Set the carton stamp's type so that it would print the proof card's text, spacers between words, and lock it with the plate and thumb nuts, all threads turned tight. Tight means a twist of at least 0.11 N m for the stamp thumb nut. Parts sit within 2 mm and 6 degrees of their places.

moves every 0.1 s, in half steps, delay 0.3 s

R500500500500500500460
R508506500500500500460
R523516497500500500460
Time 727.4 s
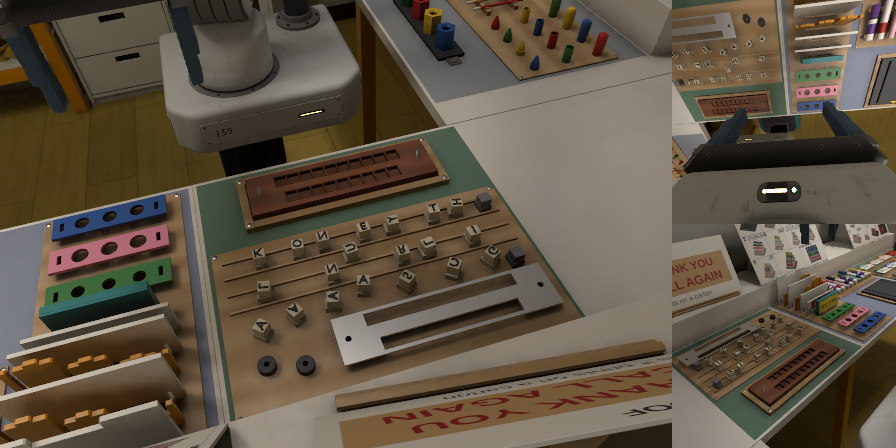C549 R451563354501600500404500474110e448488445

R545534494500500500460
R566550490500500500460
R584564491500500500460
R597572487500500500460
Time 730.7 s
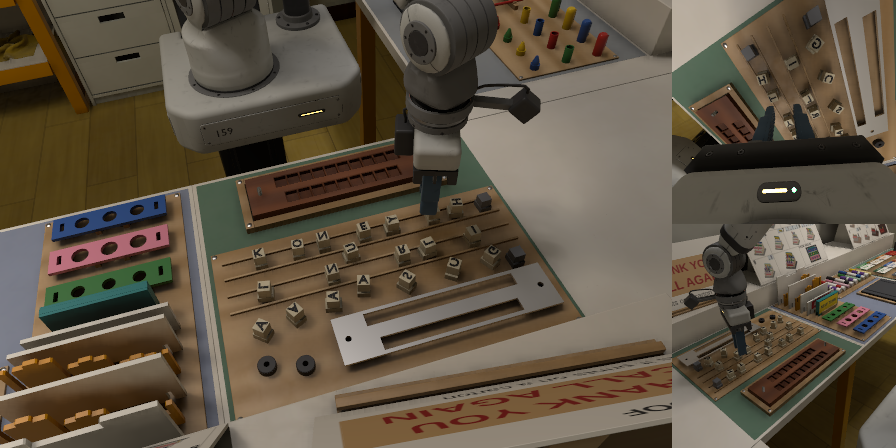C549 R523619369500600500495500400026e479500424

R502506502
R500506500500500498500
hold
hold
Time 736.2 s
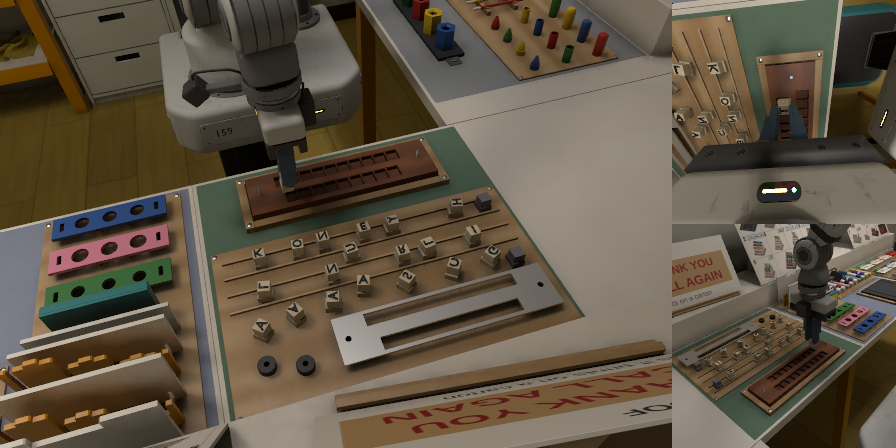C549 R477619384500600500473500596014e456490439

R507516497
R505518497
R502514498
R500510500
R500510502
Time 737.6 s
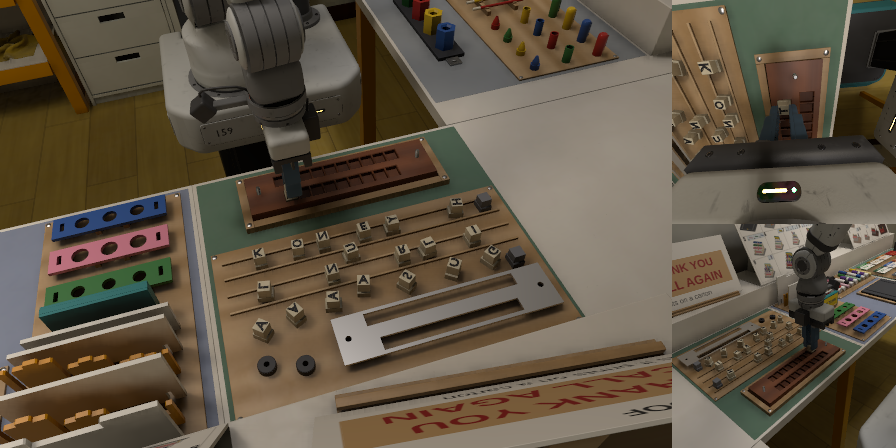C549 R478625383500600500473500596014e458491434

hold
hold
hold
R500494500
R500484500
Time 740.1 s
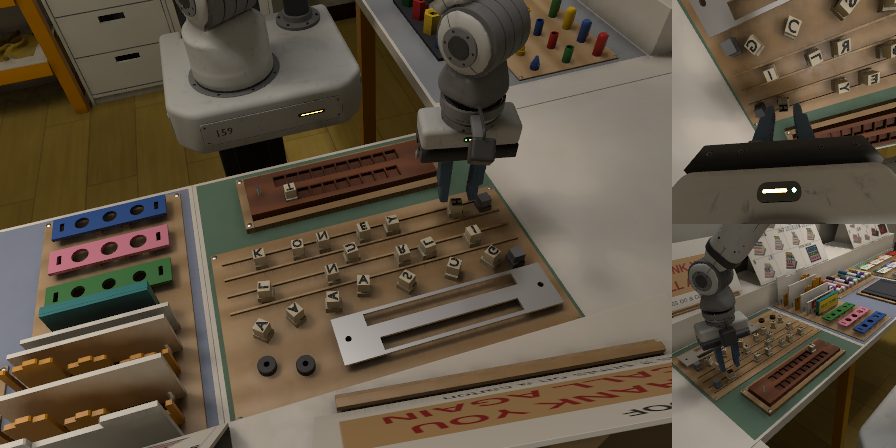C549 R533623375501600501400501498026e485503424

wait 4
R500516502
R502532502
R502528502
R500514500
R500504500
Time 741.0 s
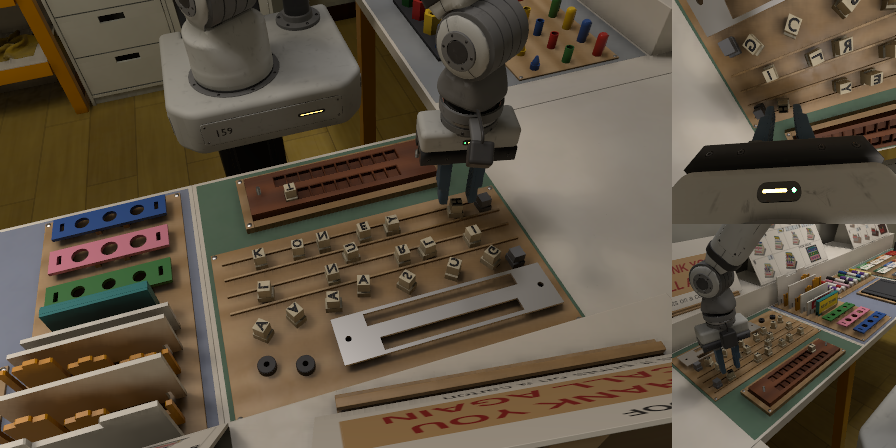C549 R533625375501600501400501498026e486503423

R500502500
hold
hold
R500500500500500500474
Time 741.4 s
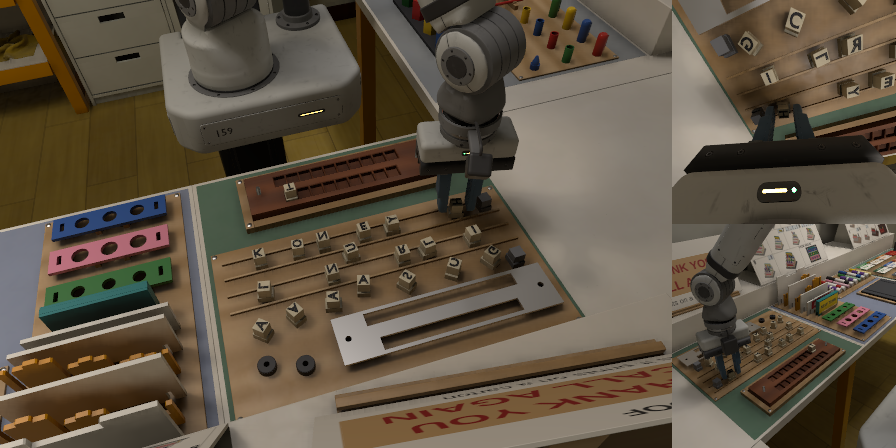C549 R533628375501600501400501498026e487505422

hold
hold
hold
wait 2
R500496500
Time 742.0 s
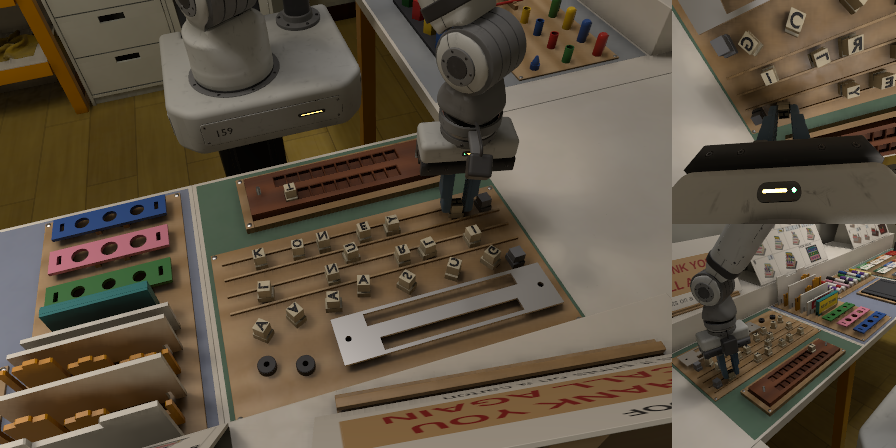C549 R533628375501600501400501498014e488505421

R500476500
R496456501498502500500
R483450502498512500500
R466458506500524502500
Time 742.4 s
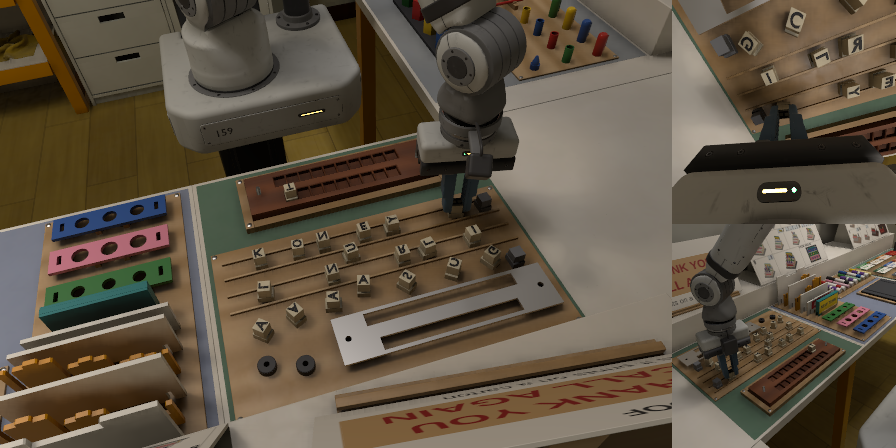C549 R533628375501600501400501498014e488505422

R442470509502544502500
R419480514502560500500
R399488518500574500500
R389494520500582500500
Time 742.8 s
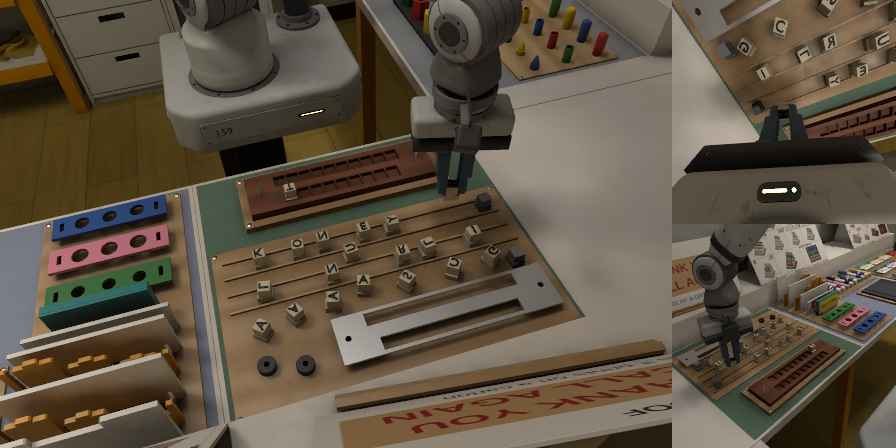C549 R530619375501600500400501507014e482500426

R382498520500586502500
R383502520500584502500
R395504519500576502500
R412508515500564502500
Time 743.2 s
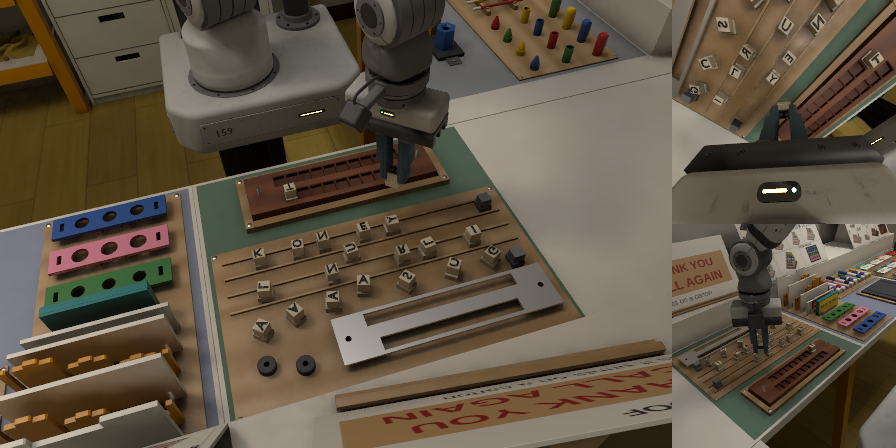C549 R507616380501600500422501562014e466493435

R436510512502548502500
R457512507502532502500
R479512503500516502500
R494512501
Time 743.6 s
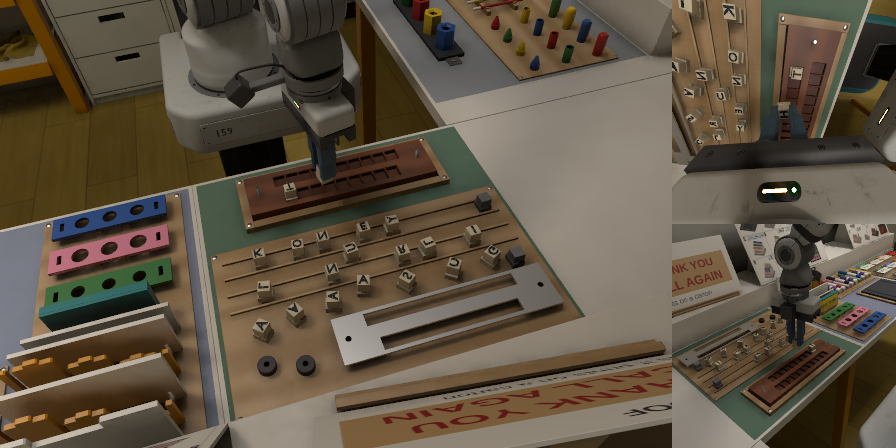C549 R487617383501600500460501592014e459490439

R500508500
hold
R500502500
hold
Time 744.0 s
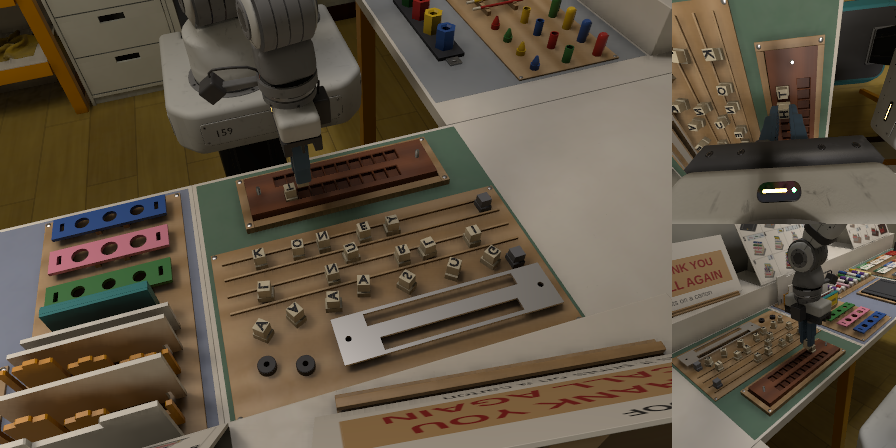C549 R482620385500600500474500597014e458490438

hold
hold
R500508500
R500514500500500498500
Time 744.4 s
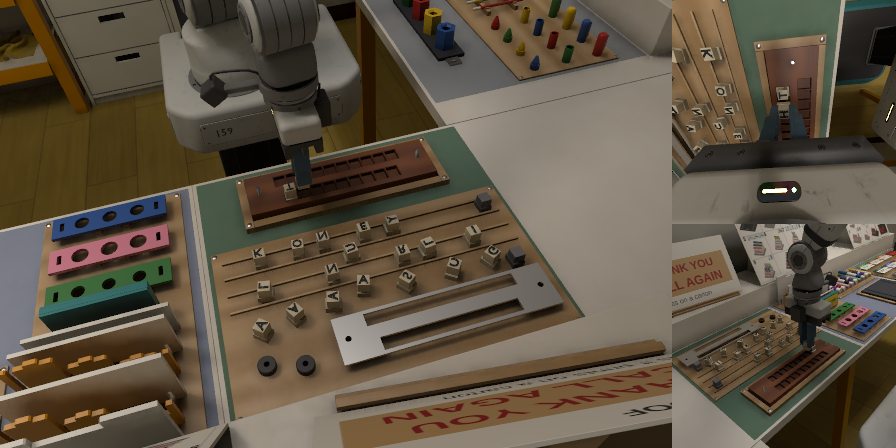C549 R482621385500600500474500597014e458490438

R500516500
R500514500
R500512500
R500510500
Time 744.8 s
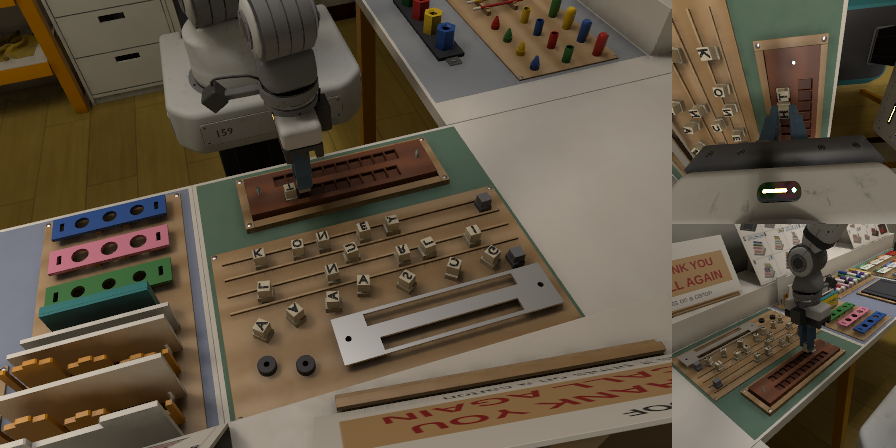C549 R482623384501600500474500597014e459491436

R500510502
R500510502
hold
hold
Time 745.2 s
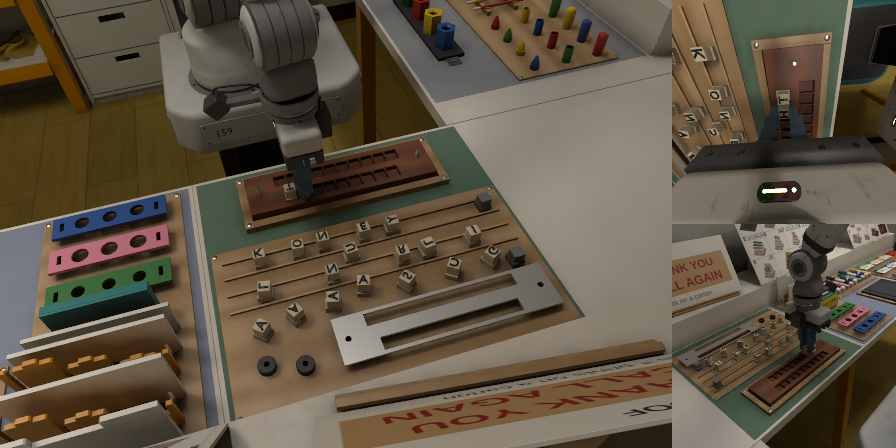C549 R482625385501600500474500597014e460492434

hold
R500500500500500500512
hold
hold
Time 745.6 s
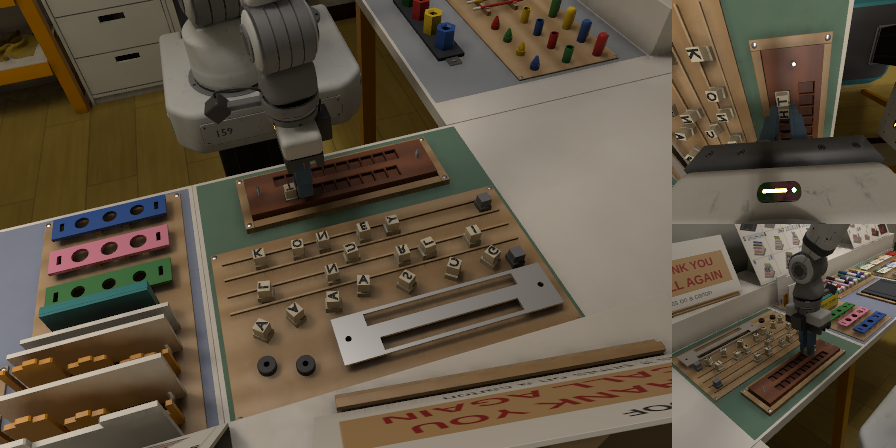C549 R482626385501600500474500597014e460492433

hold
hold
hold
R500490500
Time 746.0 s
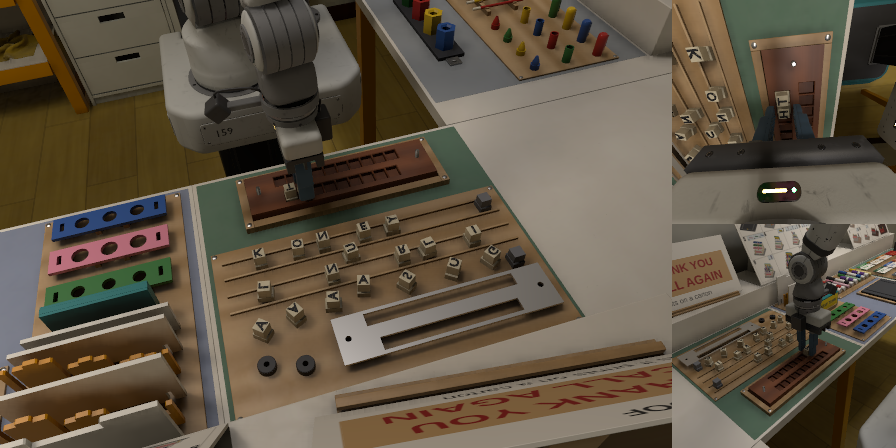C549 R482626385501600500474500597026e460492433

R500474500
R500466492500498500500
R499470477500494500500
R500482455500488500500
R499490432500480500500
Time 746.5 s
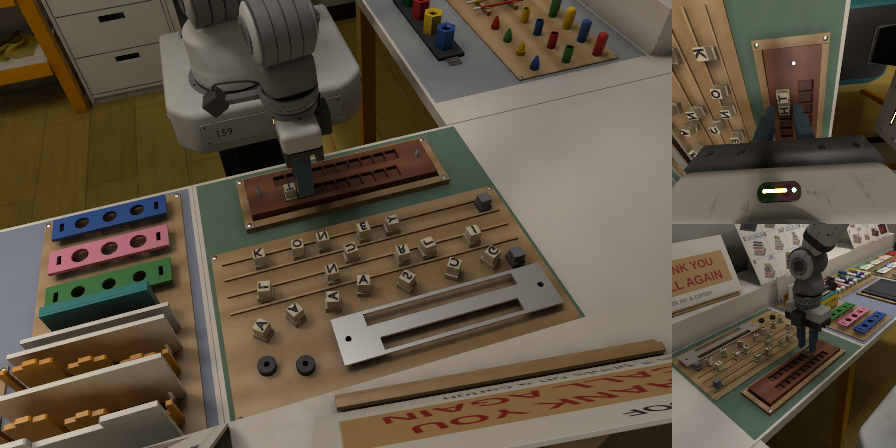C549 R482623384501600500474500596026e459491435

R499494414500474500500
R499498399500470500500
R498500391500470500500
R499502389500468502500
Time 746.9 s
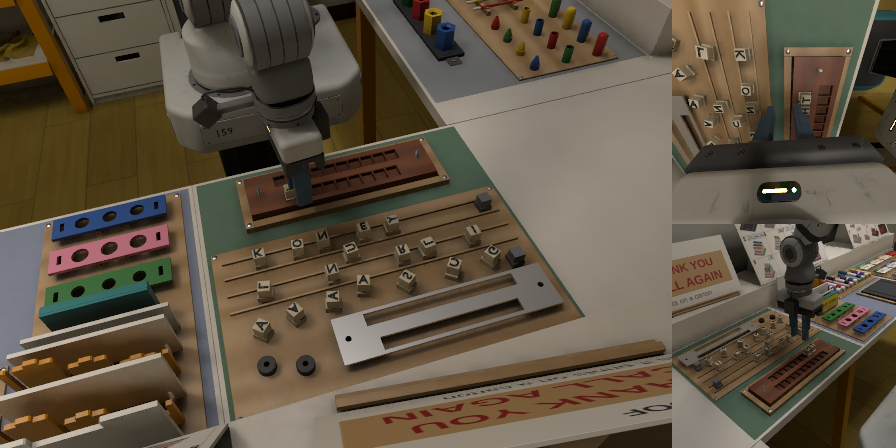C549 R482619373501600500463500593026e459492433

R499504395500470502500
R499508407498474500500
R498512428498478500500
R499514451500484500500
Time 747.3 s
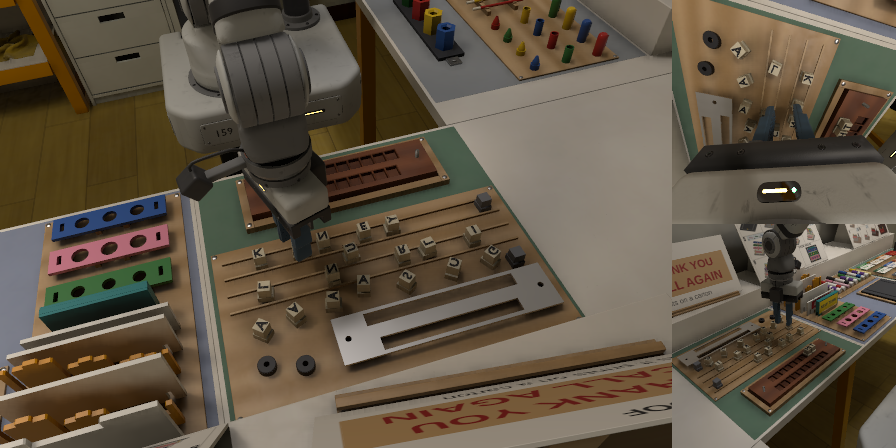C549 R481619350500600501442499582026e461498418

R500514471500492500500
R501512488
R500508498498500500500
hold
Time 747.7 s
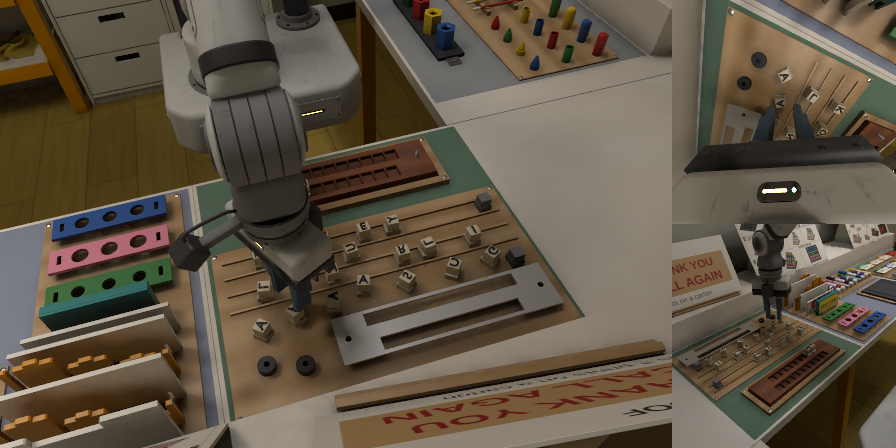C549 R481622336500600501431499573026e463505406

R500502500
hold
hold
R500500502
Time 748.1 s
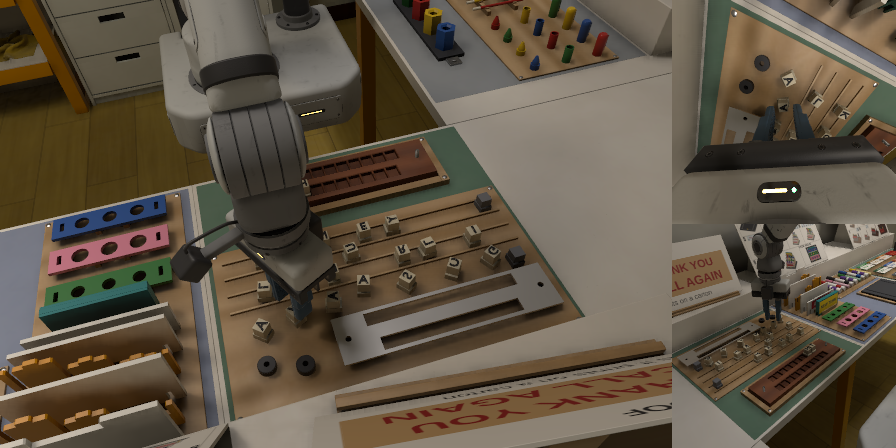C549 R481623335500600501431500573026e463506404

hold
R500508500
R500522500
R502528500
R502520500
R500508500
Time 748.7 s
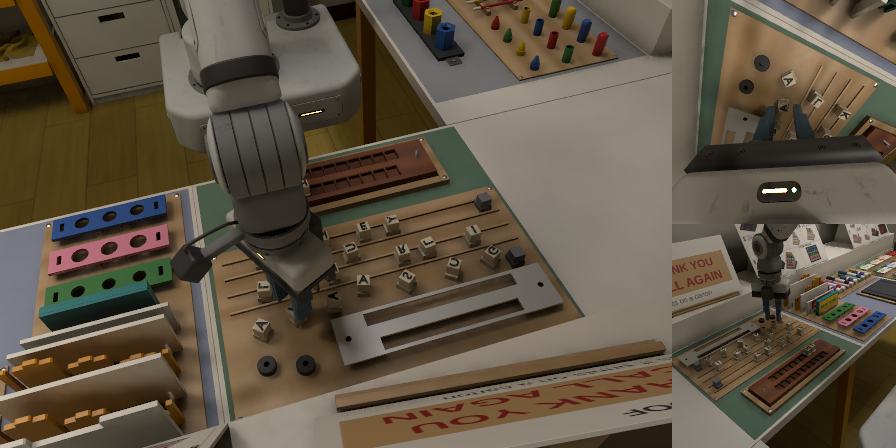C549 R481624335501600500431500573026e463507404

hold
hold
hold
R500500500500500500474
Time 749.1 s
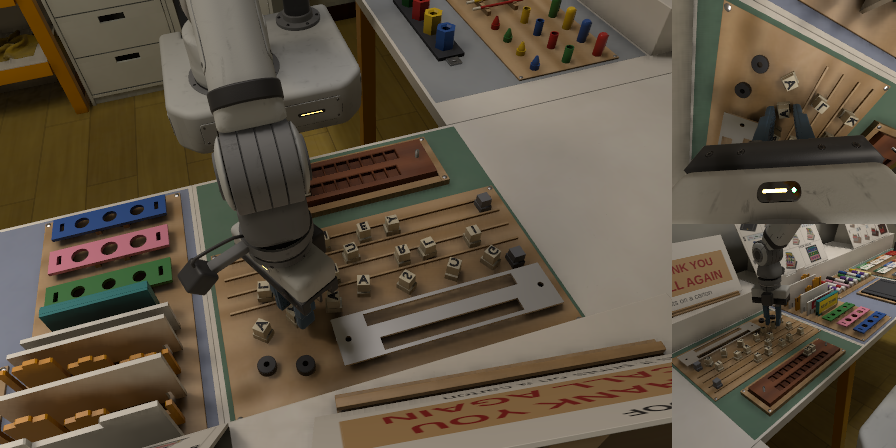C549 R481628335500600500431500573026e464508402

hold
hold
hold
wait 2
R500486500
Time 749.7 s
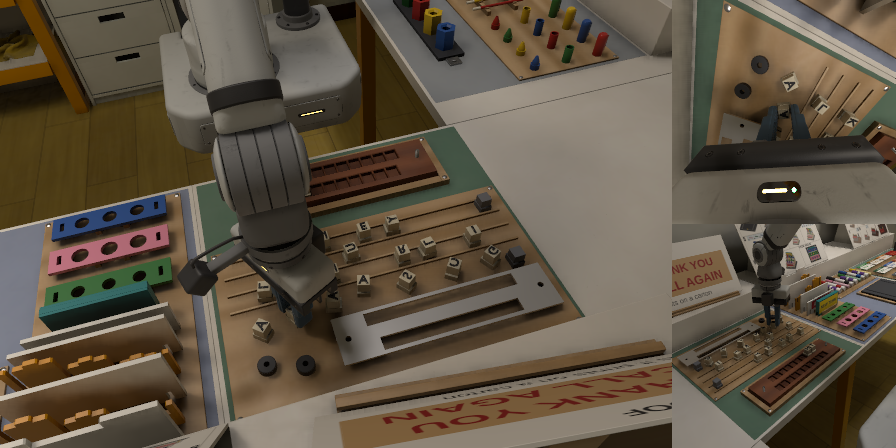C549 R481628335500600500431500573015e464509402

R500464500
R500452508500502500500
R503454523500506500500
R504464546500512500500
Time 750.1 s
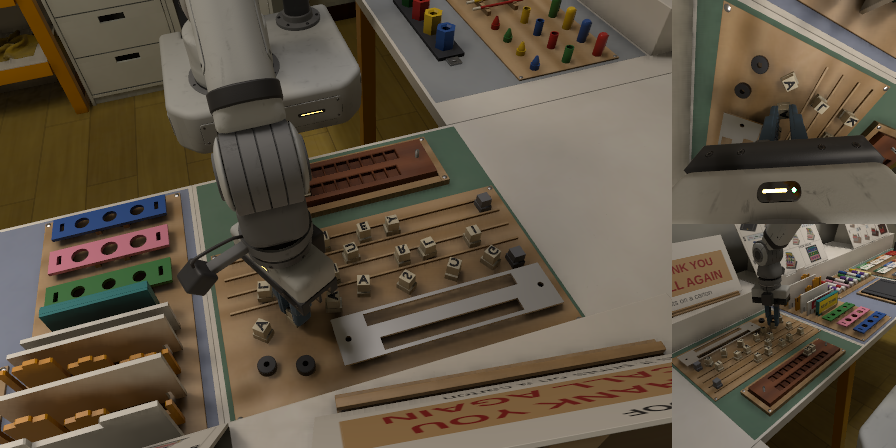C549 R481626335500600501431500573014e463507404

R507476569500520500500
R508486590500526500500
R511492605500530500500
R511496613500530500500
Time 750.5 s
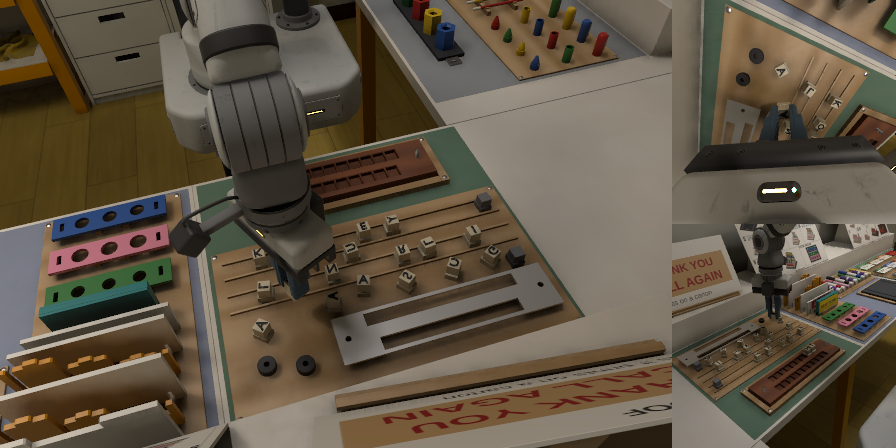C549 R481618340501600500435500576014e462503410

R510498615502532500500
R510502607502530500500
R509506594500526500500
R508510574500522500500
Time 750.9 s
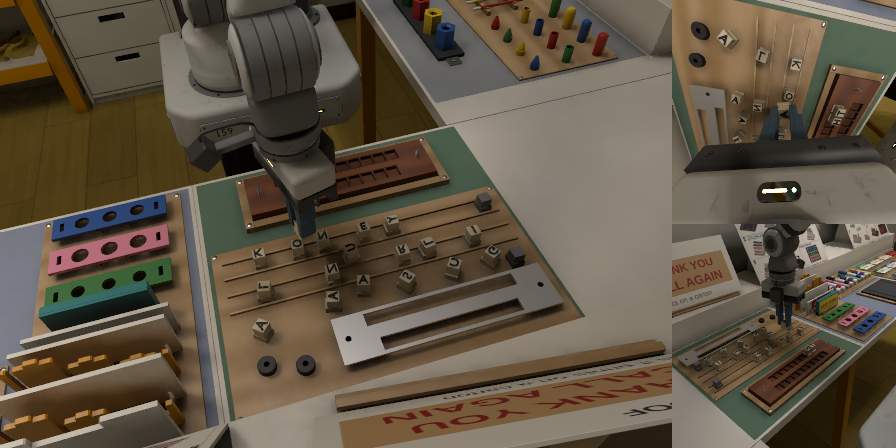C549 R484617365500600499454501589014e460493429

R504510552502516498500
R503512530502508498500
R501512513
R502510502
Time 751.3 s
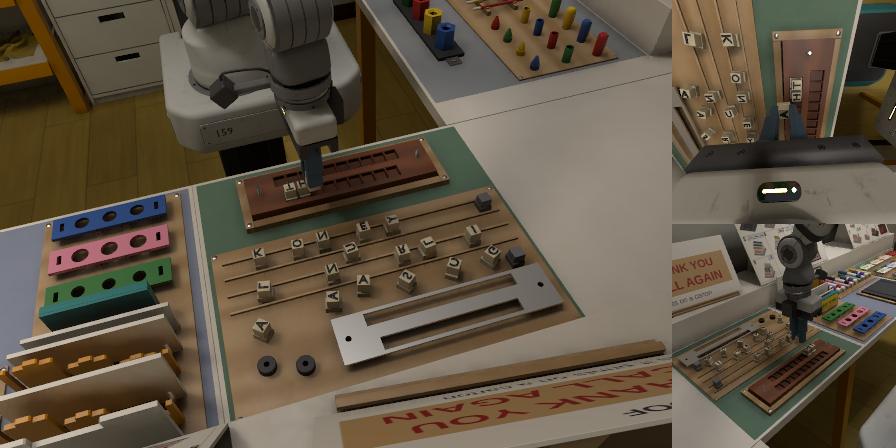C549 R486618383500600499472501596014e459490439

R500506500
hold
R500500500
hold
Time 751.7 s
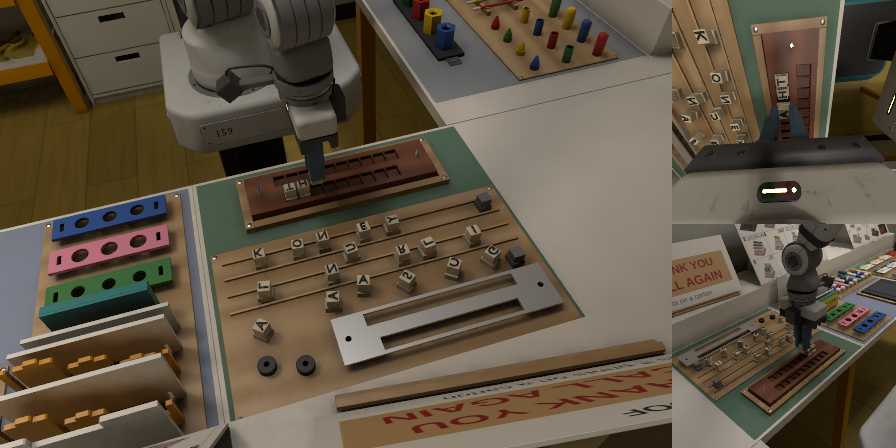C549 R486620386501600500474500597014e460490438

hold
R500500500
R500504500
R500512500
R500514500
R500514498
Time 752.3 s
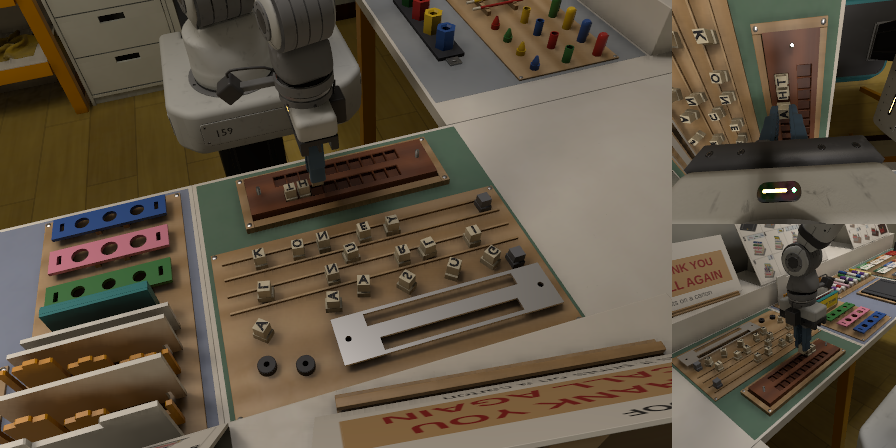C549 R486621386501600500474500596014e460491438

R500512500
R498512500
R500510500
R500510500
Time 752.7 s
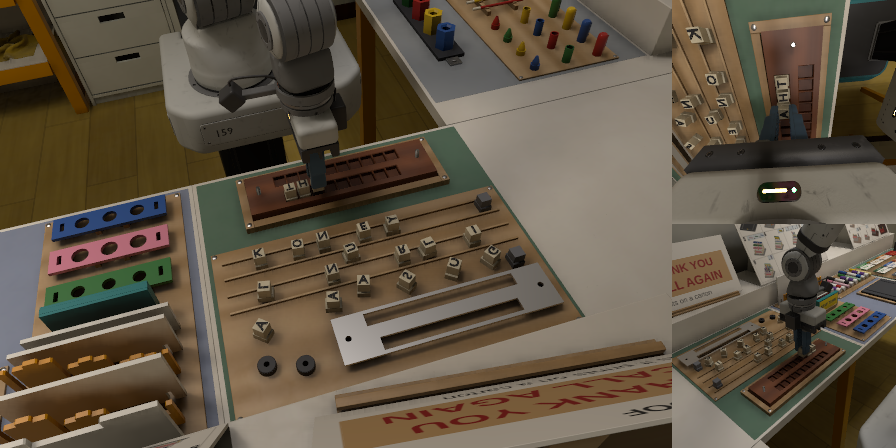C549 R486624386500600500474500596014e461491435

R500510500
hold
hold
hold
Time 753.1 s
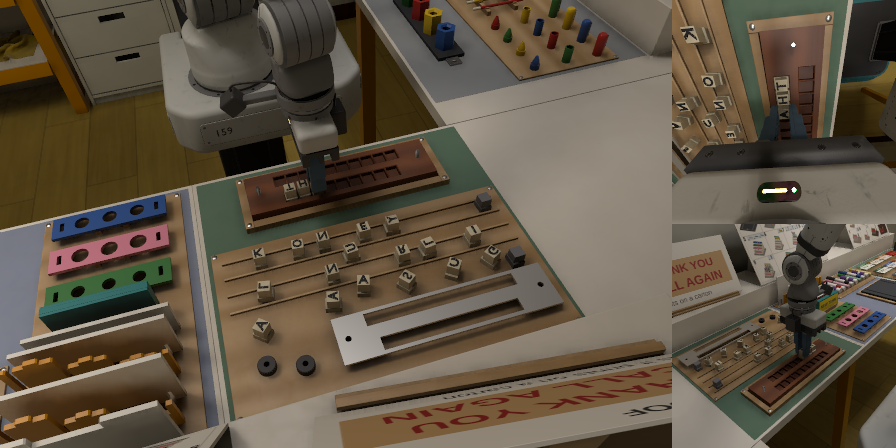C549 R486626386501600500474500596014e462492434

hold
R500500500500500500512
hold
hold
hold
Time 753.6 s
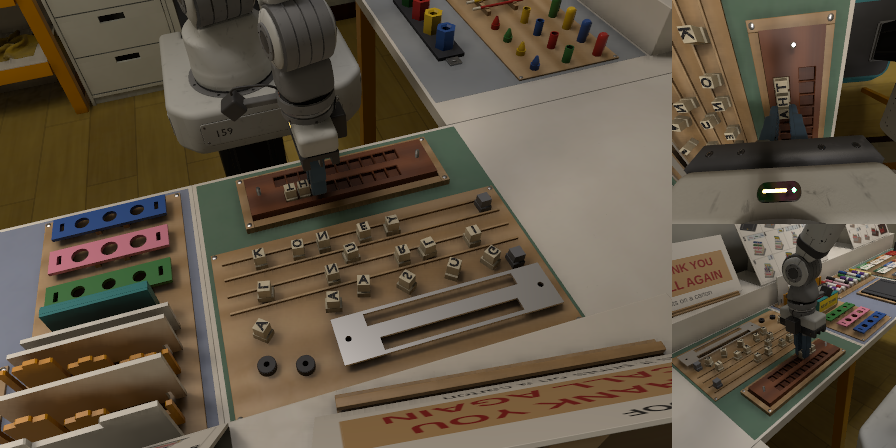C549 R486626386501600500474500596014e462492433

hold
hold
R500490500
R500474500
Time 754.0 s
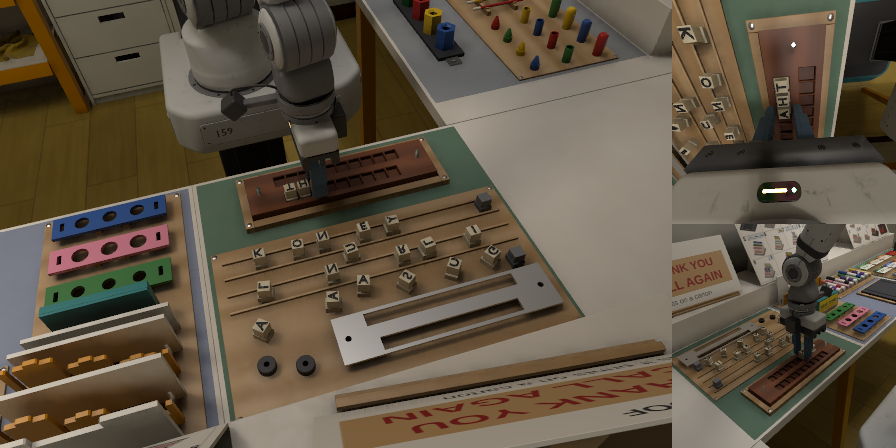C549 R486626386501600500474500596026e462492433

R500466490
R503470468500502500500
R507486436
R511500406500502500500
R512512404500502500500
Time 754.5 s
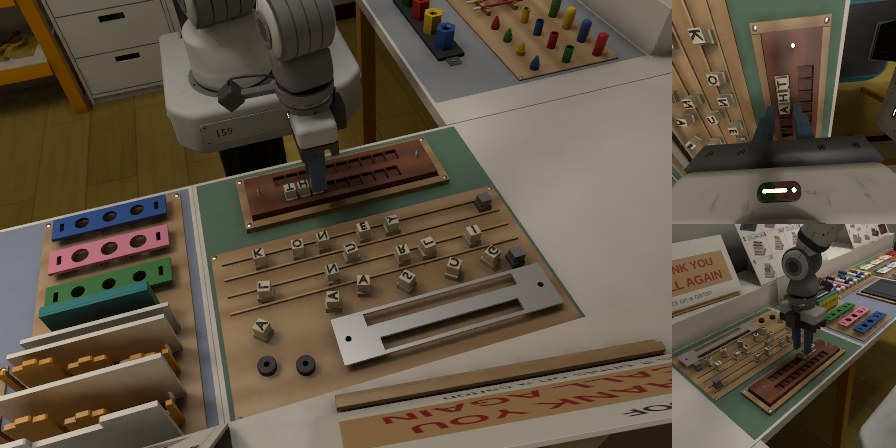C549 R486622385501600500474500596026e461491436

R507518426
R504516458
R502510482
hold
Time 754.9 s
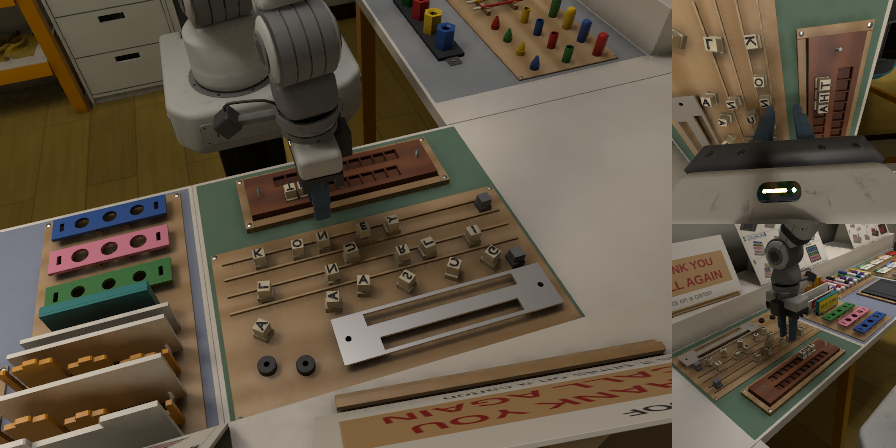C549 R488621368501600501475500597026e463495426

hold
hold
R500500500500502500500
R500502500
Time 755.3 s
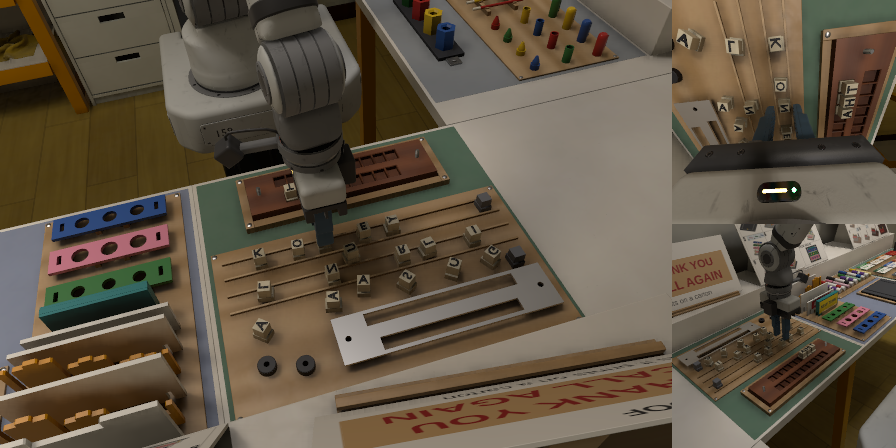C549 R489624362501600500475500597026e465498420

R500514502
R502526502
R502526500
R500516500
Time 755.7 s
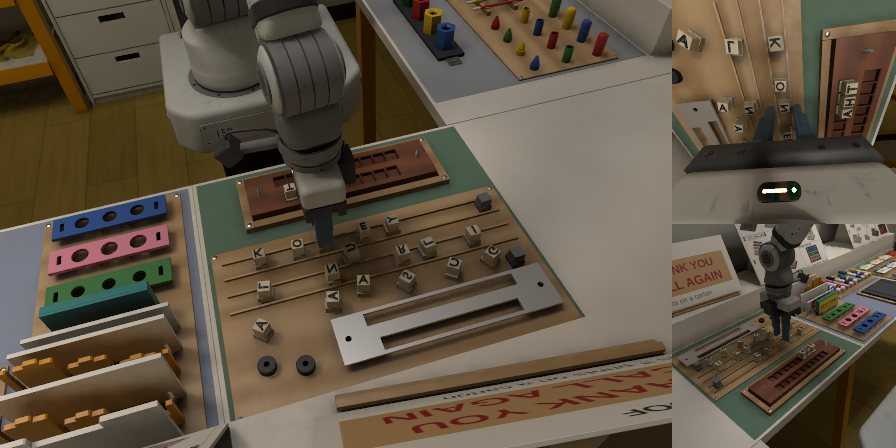C549 R489624362501600500476500597026e465498420

hold
R500500500
hold
hold
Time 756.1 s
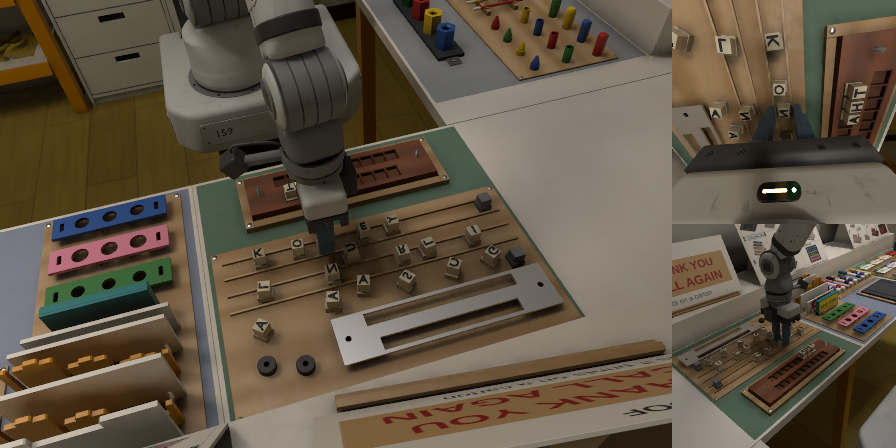C549 R489628362501600500476500597026e466499417

R500500500500500500474
hold
hold
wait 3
R500486500
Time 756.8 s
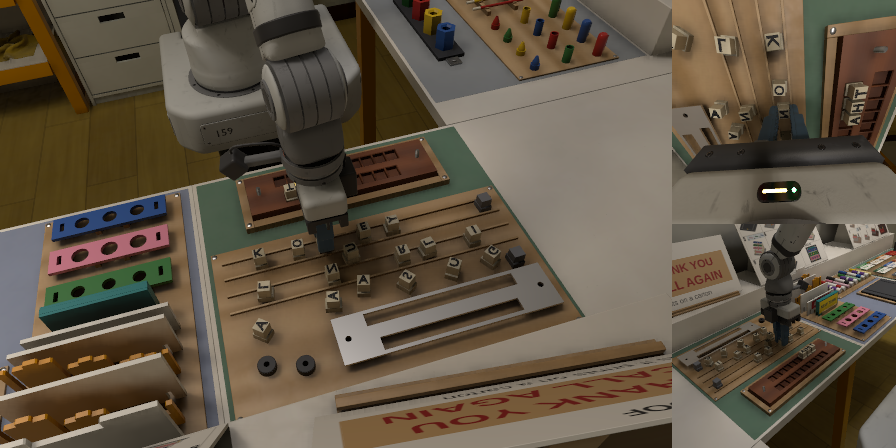C549 R489629362501600500476500597015e466499417

R500464500
R501452513
R502454535500498500500
R506466565
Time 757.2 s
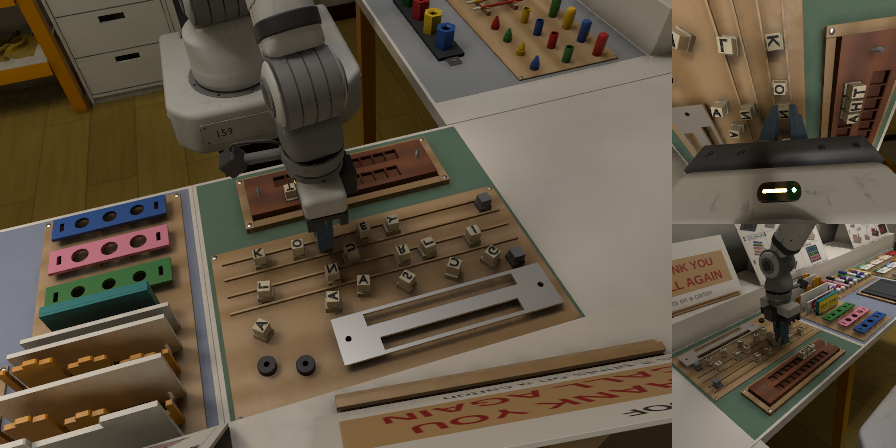C549 R489627362501600500476500597014e466499418

R506480598500498500500
R507496602500498500500
R506506579
R504512546502498500500
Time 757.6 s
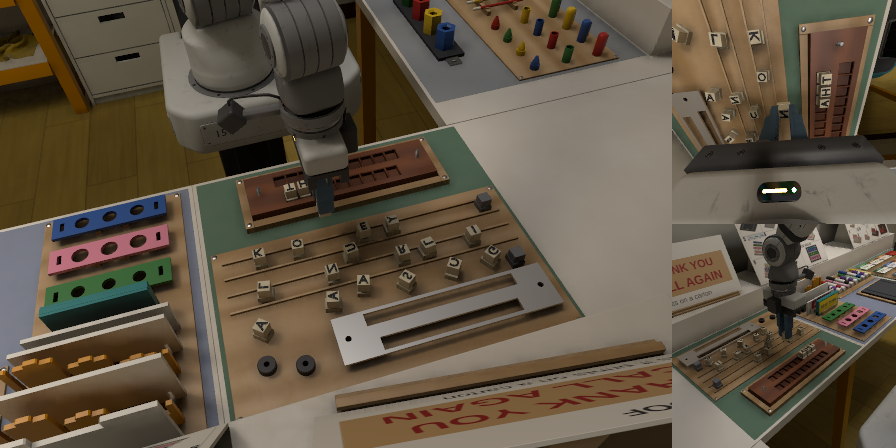C549 R490618372501600500475500597014e463494428

R502512519
R501510504500500500500
R500508500
hold
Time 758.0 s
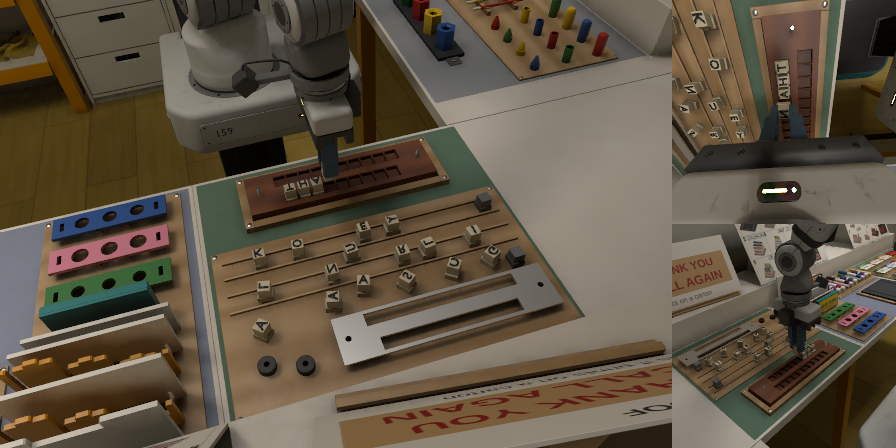C549 R491620387500600500474500596014e461491439

hold
hold
R500508500
R498514500
R500516500
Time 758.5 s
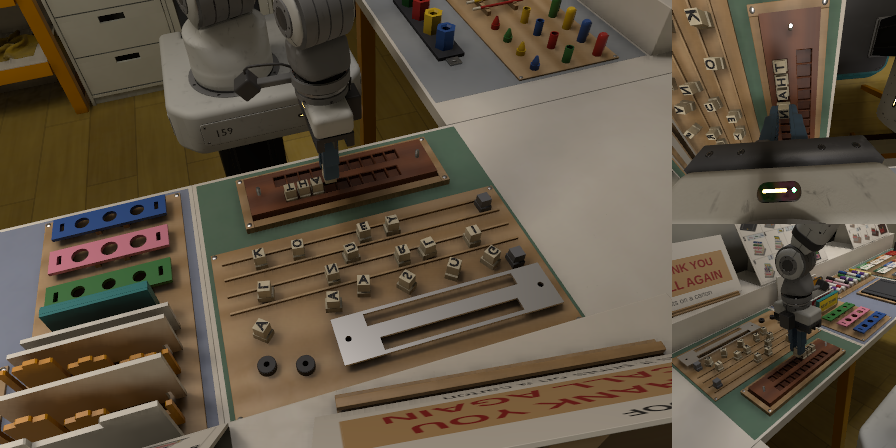C549 R491621387500600500474500597014e462491438

R500514500
R500512500
R500510498
R500510500
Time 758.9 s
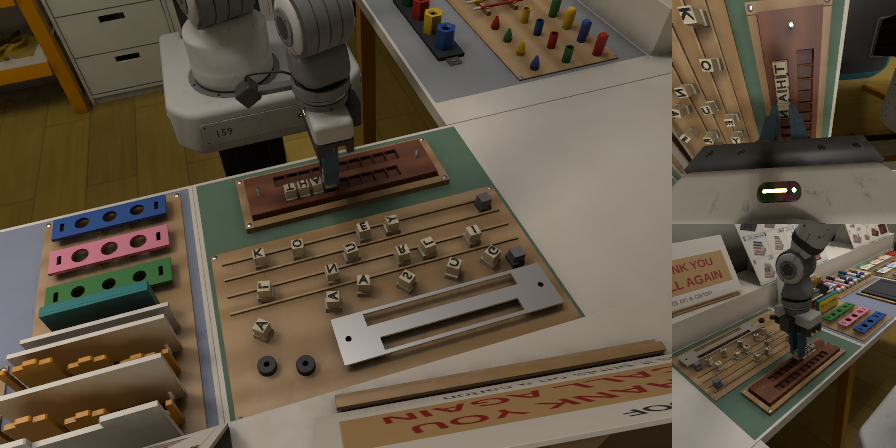C549 R491624387500600500474500597014e463491436

R500510500
hold
hold
hold
